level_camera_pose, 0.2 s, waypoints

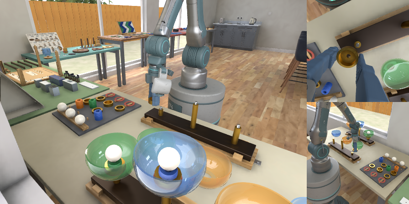R 13 365 738, -1 100 0, 25 0 -97, 52. Base. Camera 484, 0 44 90, 100 -1 0
R503591434499600500525500403052 B500500500

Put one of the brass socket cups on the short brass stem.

R511591433500600500525500403044
